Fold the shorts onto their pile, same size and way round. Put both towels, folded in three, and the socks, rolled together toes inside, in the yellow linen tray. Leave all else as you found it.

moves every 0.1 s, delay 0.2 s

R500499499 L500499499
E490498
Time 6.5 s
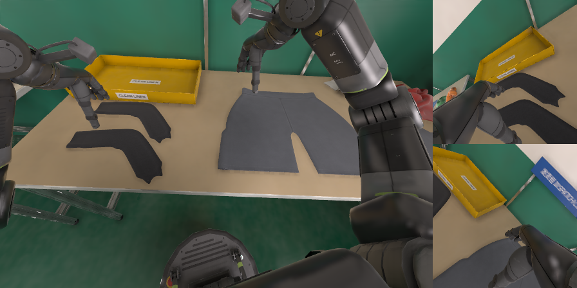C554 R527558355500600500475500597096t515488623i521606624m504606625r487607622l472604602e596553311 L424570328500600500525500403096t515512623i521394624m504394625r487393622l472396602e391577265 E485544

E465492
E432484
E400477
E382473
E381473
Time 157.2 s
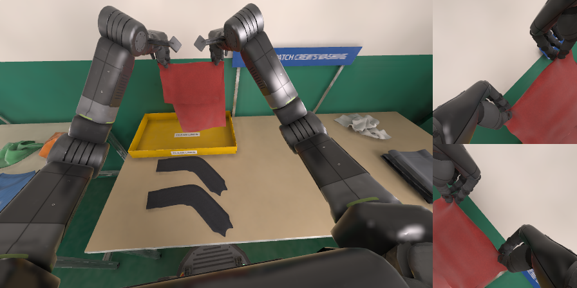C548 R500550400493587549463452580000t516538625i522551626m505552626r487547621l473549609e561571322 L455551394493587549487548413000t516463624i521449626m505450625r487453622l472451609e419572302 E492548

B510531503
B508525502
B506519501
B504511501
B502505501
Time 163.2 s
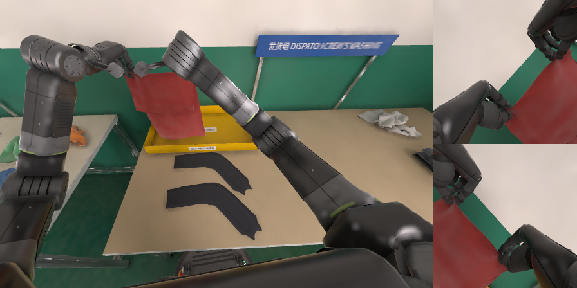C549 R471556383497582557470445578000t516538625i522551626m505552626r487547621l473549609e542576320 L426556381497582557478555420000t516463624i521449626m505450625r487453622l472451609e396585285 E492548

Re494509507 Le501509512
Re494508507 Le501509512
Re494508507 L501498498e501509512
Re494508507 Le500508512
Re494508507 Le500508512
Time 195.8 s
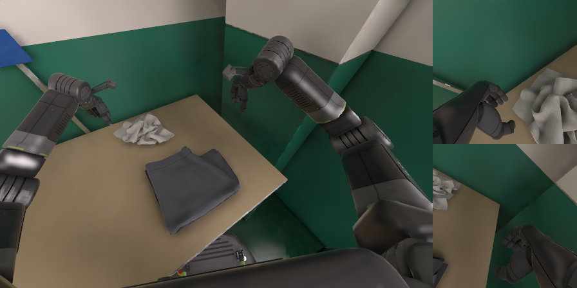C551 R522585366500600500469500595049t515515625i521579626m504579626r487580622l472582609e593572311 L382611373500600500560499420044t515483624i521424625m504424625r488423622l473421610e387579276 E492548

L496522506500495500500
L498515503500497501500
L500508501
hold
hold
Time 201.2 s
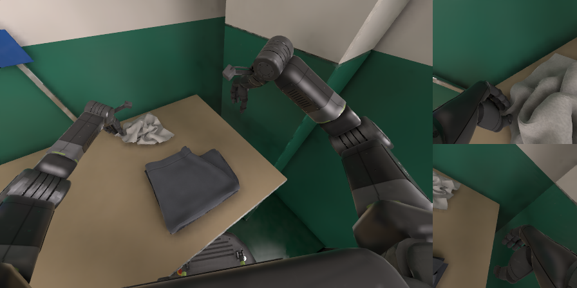C551 R522585366499600500469500595049t515515625i521579626m504579626r487580622l472582609e593572311 L379636378500600501569501427013t515468625i521441626m504441625r488441622l473435610e395587280 E492548

Lt500494500i500505500m500505500r500505500l500506500
Lt500492499i500507499m500506500r500505500l500506500
Lt500496499m500506500r500505500l500506500
Li500506498m500507499r500505500l500506500
L500503498t501489497i499505498m501503498l500505499
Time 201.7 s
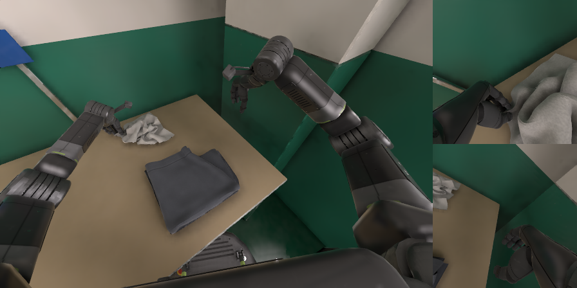C551 R522585366499600500469500595049t515515625i521579626m504579626r487580622l472582609e593572311 L379636378500600501569501427003t515465626i521447626m504446626r488448622l472444610e395587280 E492548

L500503498499500500500t502476492i498511496m501505497
Lt504465485i498517493m501508495
Lt504461482i498520491m501510495
Lt505462482
Lt506461482i500520491
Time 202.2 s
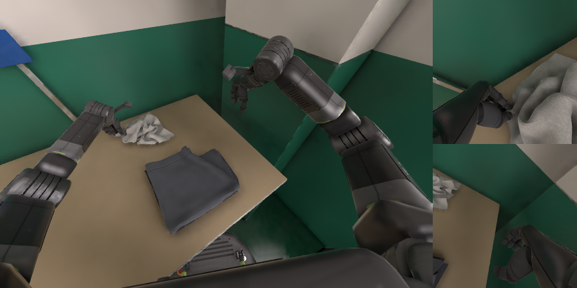C551 R522585366499600500469500595049t515515625i521579626m504579626r487580622l472582609e593572311 L379636378500600500569500427001t514464626i520449626m504448626r488453622l472451609e395586281 E492548

Lt505462482
hold
hold
Lm500511495
hold
Lm500511494
Lt504462482i496521490
hold
L500502498
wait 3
L499503498
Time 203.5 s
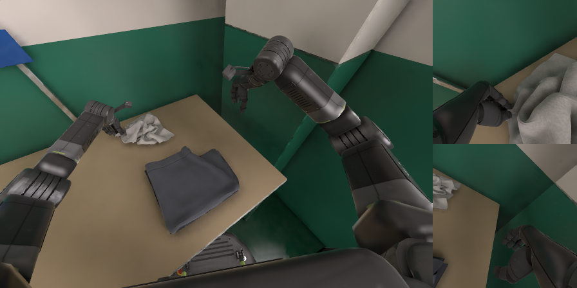C551 R522585366499600500469500595049t515515625i521579626m504579626r487580622l472582609e593572311 L379636378500600500568500427000t514462625i522447626m504448626r488453622l472451609e395586280 E492548

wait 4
L498498496
L495493493
L491489490
L489488487
L488491484500499500500
L488495483500498500500
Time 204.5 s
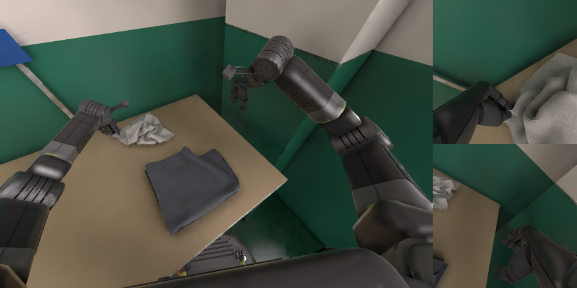C551 R522585366500600499469500595049t515515625i521579626m504579626r487580622l472582609e593572310 L377634375500600500569500427000t514462625i522447626m504448626r488453622l472451609e393586278 E492548

L486498483500498500500
L485499482500498500500
L484499481500498500500
L484498481500497500500
L484499481
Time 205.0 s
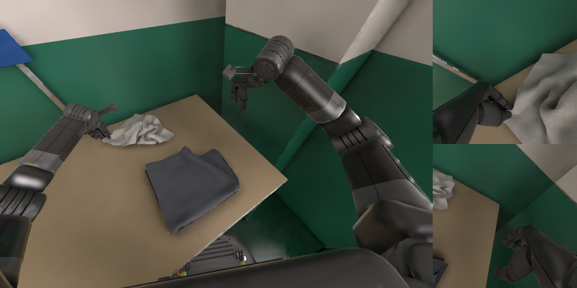C551 R522585366500600500469500595049t515515625i521579626m504579626r487580622l472582609e593572311 L370632368500600500571500429000t514462625i522447626m504448626r488453622l472451609e386586271 E492548

L486499483499498500500
L489499486
L493498490
L496498494
hold
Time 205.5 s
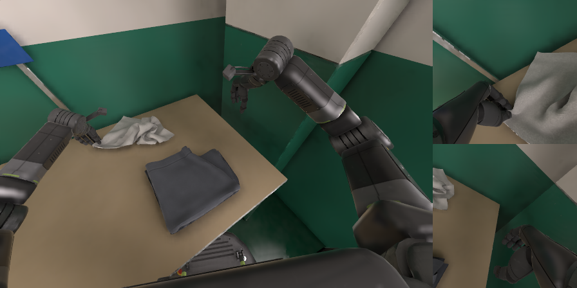C551 R522585366500600500469500595049t515515625i521579626m504579626r487580622l472582609e593572311 L362632359500600499573500432000t514462625i522447626m504448626r488453622l472451609e381586263 E492548

hold
hold
hold
L501499499 B496504502
B488512506
B479522510
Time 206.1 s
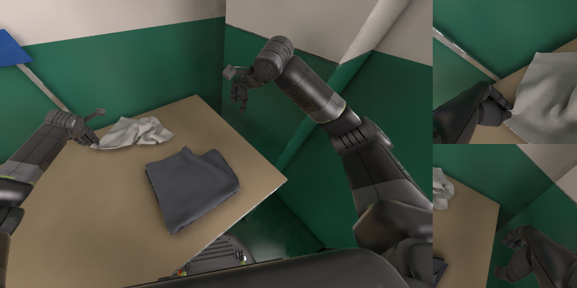C551 R522585366500600499469500595049t515515625i521579626m504579626r487580622l472582609e593572311 L361632358500600499573500432000t514462625i522447626m504448626r488453622l472451609e380586262 E492548

B470531515
B462538518
B457543521
B453547522
B452548523
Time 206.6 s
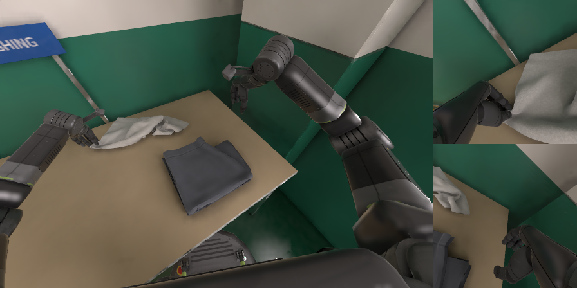C551 R522585365499600500469500595049t515515625i521579626m504579626r487580622l472582609e596572312 L361632357500600499573500432000t514462625i522447626m504448626r488453622l472451609e382586264 E492548

B453547523
B457543522
B462539519
B469532515
B477523511
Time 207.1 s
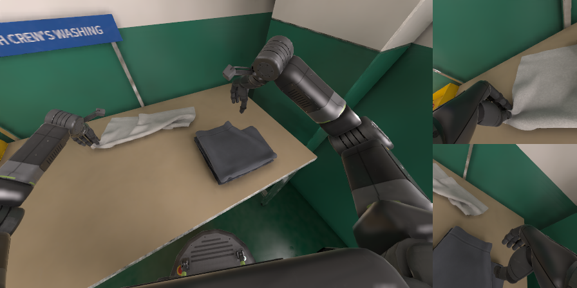C551 R522585366500600500469500595049t515515625i521579626m504579626r487580622l472582609e596572313 L362632358500600499573500432000t514462625i522447626m504448626r488453622l472451609e383586266 E492548

B486513507
hold
hold
hold
hold
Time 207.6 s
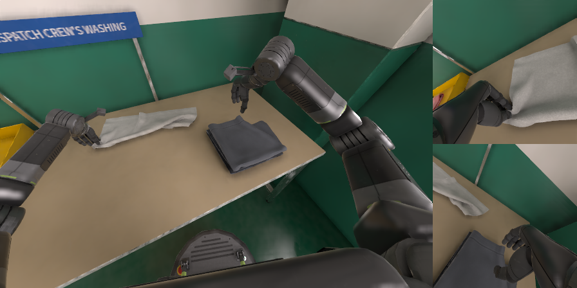C551 R523585366500600500469500595049t515515625i521579626m504579626r487580622l472582609e594572311 L362632359500600499573500432000t514462625i522447626m504448626r488453622l472451609e381586263 E492548

hold
hold
hold
hold
hold
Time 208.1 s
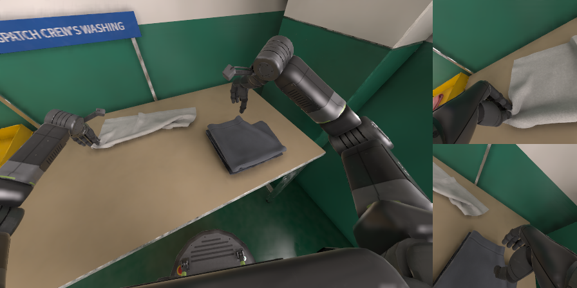C551 R522585366500600500469500595049t515515625i521579626m504579626r487580622l472582609e593572311 L362632358500600499573500432000t514462625i522447626m504448626r488453622l472451609e381586262 E492548

hold
L502498493
L503498487
L503498479
L503499474500499500500
